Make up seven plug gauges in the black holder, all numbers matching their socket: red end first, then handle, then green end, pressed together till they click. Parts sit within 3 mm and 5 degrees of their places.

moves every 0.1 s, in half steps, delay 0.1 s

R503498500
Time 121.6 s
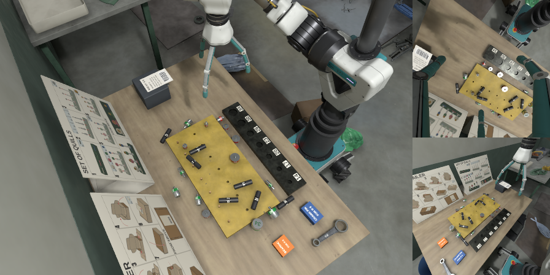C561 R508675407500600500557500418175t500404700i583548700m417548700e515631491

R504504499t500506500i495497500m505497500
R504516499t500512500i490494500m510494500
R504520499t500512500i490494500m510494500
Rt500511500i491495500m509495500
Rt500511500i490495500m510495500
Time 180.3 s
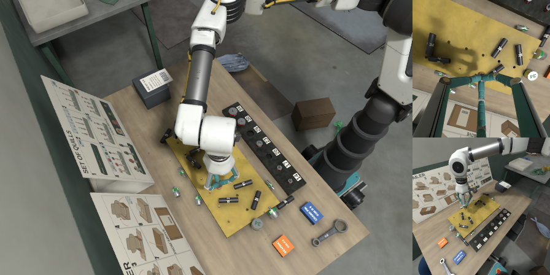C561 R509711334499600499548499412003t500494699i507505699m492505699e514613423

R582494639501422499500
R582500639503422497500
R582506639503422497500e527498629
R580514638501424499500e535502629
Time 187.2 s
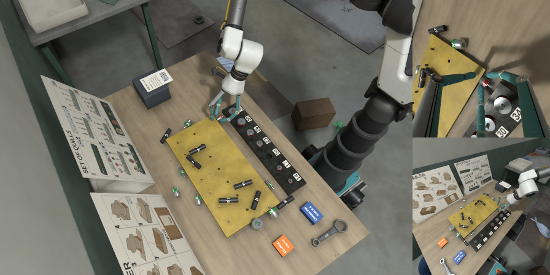C561 R506732403464591478578542546029t500479699i518510700m482510699e545618493

R484498530
R484498530
R484498527
R487498525
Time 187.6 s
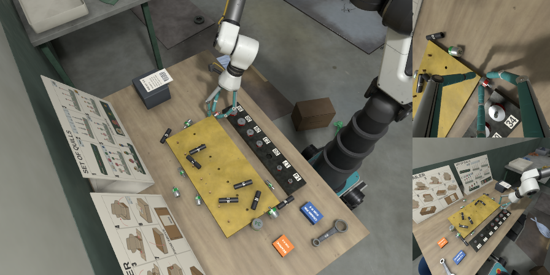C561 R503732408464591478578542546029t500479699i518510700m482510699e549618496

R490498519
R494498514
hold
hold
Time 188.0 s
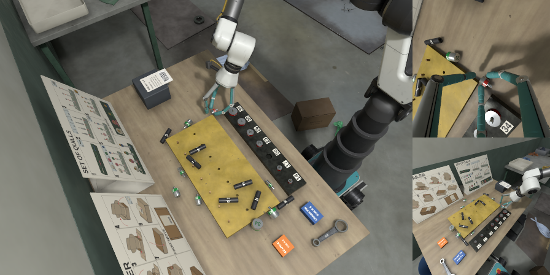C561 R501732411464591478578542546029t500479699i518510700m482510699e551618498

hold
R503496500
hold
hold
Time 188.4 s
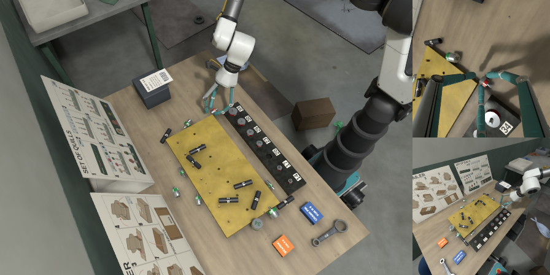C561 R501732411464591478578542546029t500479699i518510700m482510699e551618498

hold
hold
R503480500
R503464500501498501500m499500500
R503454500507484502500
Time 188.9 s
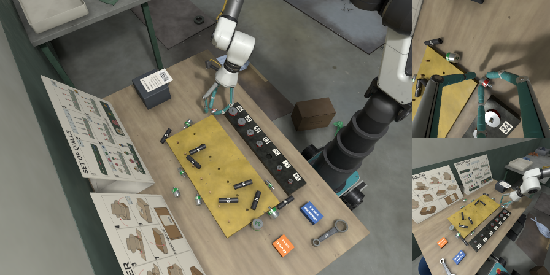C561 R501731411464591478578542546029t500479699i518510700m482510699e552618499

R503454497514464504500
R501460499525438504500
R501464499532416506500
R503468500538400506500
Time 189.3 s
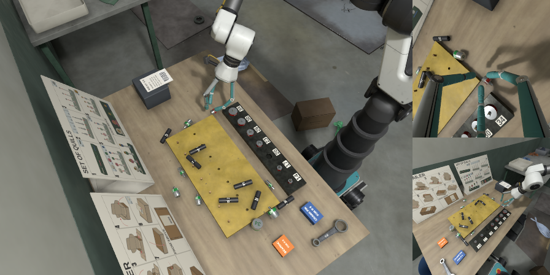C561 R501724411466592479565539565029t500479699i518510700m481510699e554617501

R501470499536392508500
R501470499535386506500
R503472500534384508500
R503470500532382506500
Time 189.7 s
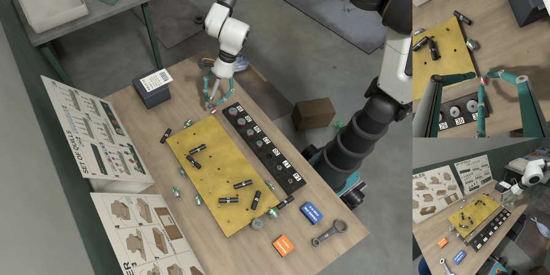C561 R502720412475595481515523596029t500479699i518510700m481510699e554616500

R504474502529382506500
R507482505525382504500
R510492505524380503500
R510504505521378503500
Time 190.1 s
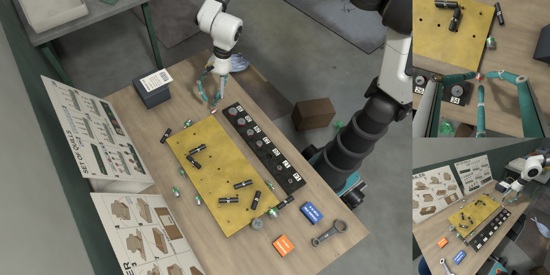C561 R503717412484597483453508588029t500479699i518510700m481510699e552616499

R507512502518378502500
R504520502515378502500
R501522501513378502500
R501522501508376500500e473502479
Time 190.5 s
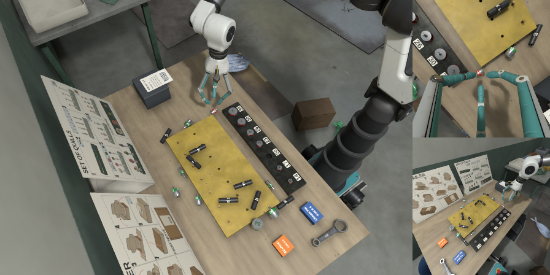C561 R504719413493599485408500540029t500479699i518510700m481510699e549617496

R503524500507378499500e472500477
R501522499504388499500e472498477
R501524499501402499500e472500477
R503524500501424499500
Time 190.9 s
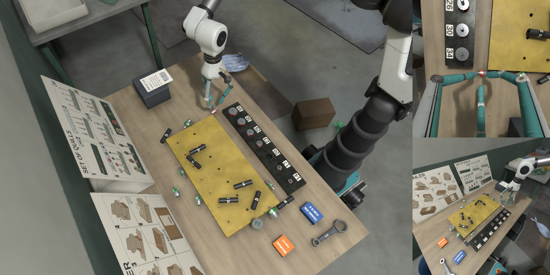C561 R504724414502599488403500476029t500479699i518510700m481510699e544617492

R503522500500444500500
R503516500500468500500
R503508500500484500500
hold
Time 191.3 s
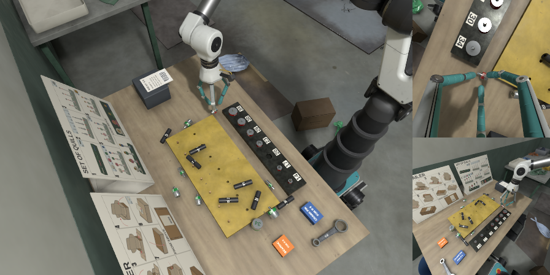C561 R505727414506599489414500449029t500479699i518510700m481510699e542617490

hold
hold
R504508496500498500500
R505518493
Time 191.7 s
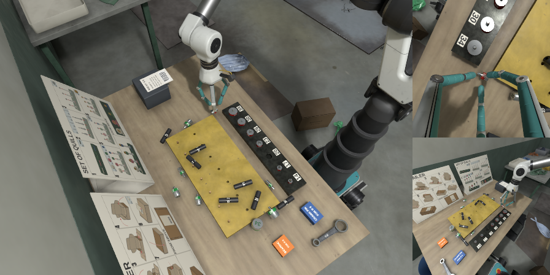C561 R505728414507599490415500447029t500479699i518510700m481510699e542617490

R505528493500496500500
R505532493
R504526496
R504520499
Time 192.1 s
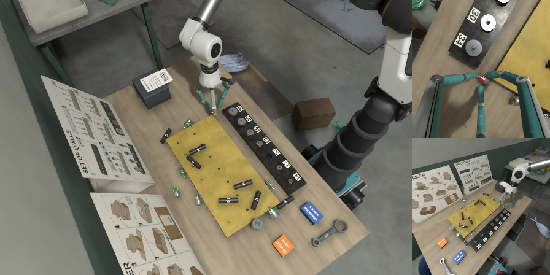C561 R505733413507599490416500446029t500479699i518510700m481510699e540618488

R504510499
hold
hold
Rt500502500i497499500m502499500
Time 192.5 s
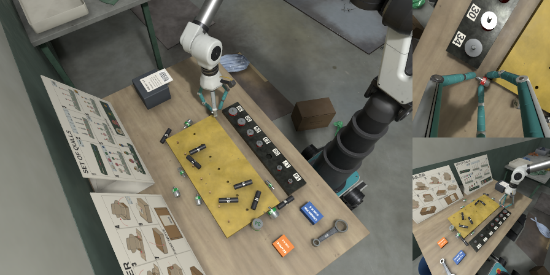C561 R505734413507599490416500446029t500479699i518510700m481510699e539618487

Rt500505500i495497500m504498500
hold
Rt500504500i496497500m504498500
Rt500501500i497499499m502499500
Rt500505498i492496497m507496498
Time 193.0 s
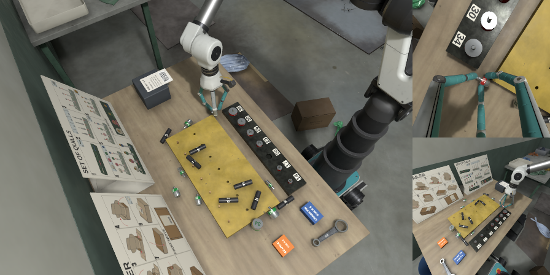C561 R505734413507599490416500446021t500483700i514508700m484509700e539618487

Rt500506498i491496497m508495497
Rt500507498i491495497m510495497
hold
Rt500504499i491496497m510497497
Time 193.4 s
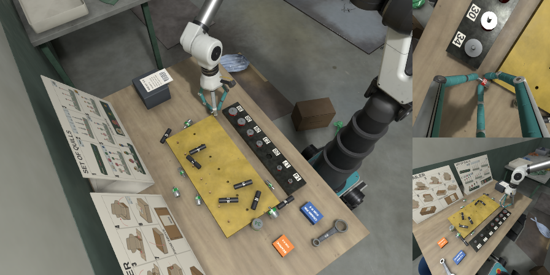C561 R505734413507599490416500446017t500487698i513506699m485507699e539618487

Ri490497497
Rm510498497
hold
R503488500i490498497
R503474500m509498497
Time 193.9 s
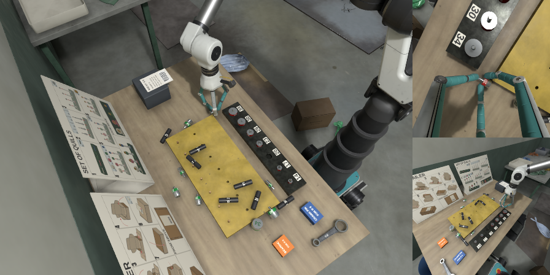C561 R505734413507599490416500446017t500487698i513506699m485507699e539618487

R501458499499510496500t500502499
R499448496497526484500i490498497m509499497
R495448494495550467500m510498497
R489454491493572447500
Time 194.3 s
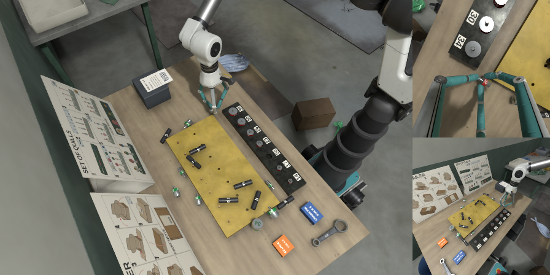C561 R505729412510599488412503452017t500487698i513507699m485508699e541618489

R485464484491588430500t500501500m510498497e473506470
R480472478487596420500e463514458
R480482472486596416500i490498497m510499497e466524456
R479490471485592414500
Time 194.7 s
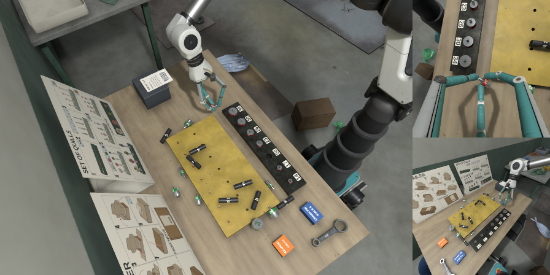C561 R505723409537588472407538495017t500487698i513507699m485508699e536619483

R483498469482590414500
R485504468476590417500t500501500
R488508468474586424500
R492510473477578432500i489499497
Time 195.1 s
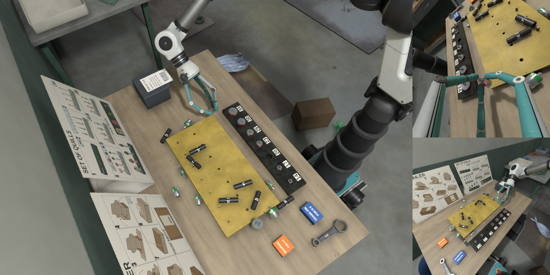C561 R503721402553562441442576528017t500487698i513507699m485508699e533628478

R494516478480564445500
R498524483485546460500
R499528490490530474500i490498497m511498497
R503528495495516486500
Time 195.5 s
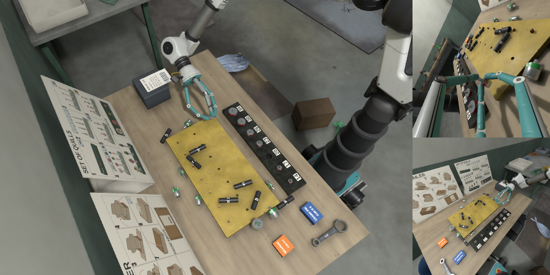C561 R501723397544539419478592533017t500487698i513508699m485509699e534635478

R503522497
R504516499
R504510499
hold
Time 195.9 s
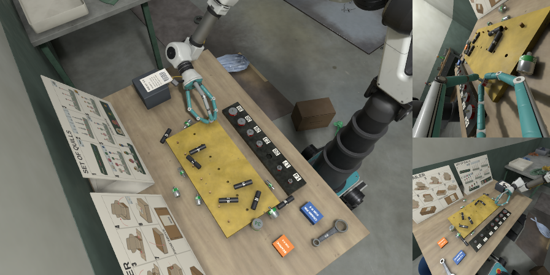C561 R500727397542536417484593532017t500487698i513508699m485509699e534637476

hold
hold
Rt499500500i492498498m508499498
R504496499i497499499m503500499
Ri500501500m499500500
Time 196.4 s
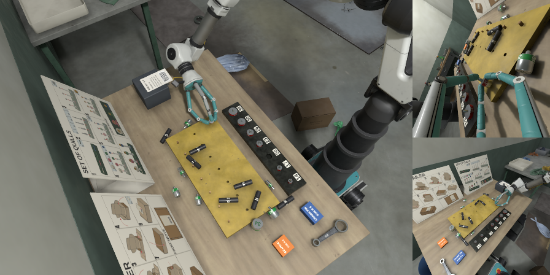C561 R500727397542536417484593532017t500487699i513508699m485509699e534638476

Rt500499500i501501500m499501500
Rt500498500i502501500m499501500
Rt500497500i502502500m498501500
Rt500493500i505503500m495503500
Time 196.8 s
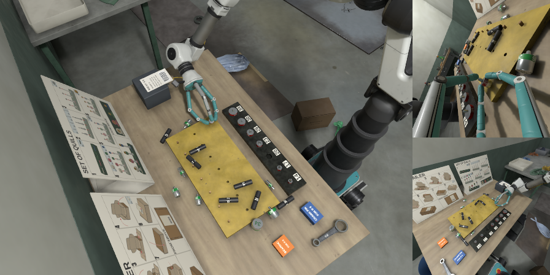C561 R501727397542536417484593532021t500486699i515509700m483510699e534637476

R503496500t500491501i506504500m494504500
Rm497502500
Rt500496501
R501490501t500498500
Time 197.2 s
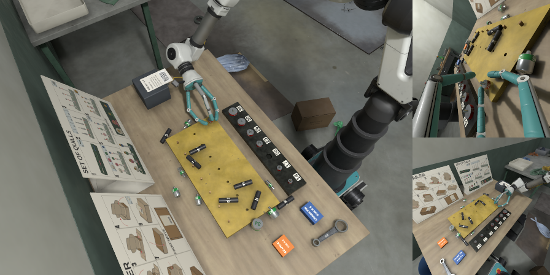C561 R501727397542536417484593532036t500477700i521512700m478513699e534637476

R500482506e496492498
R497470511
R495460518
R492450518502494509500
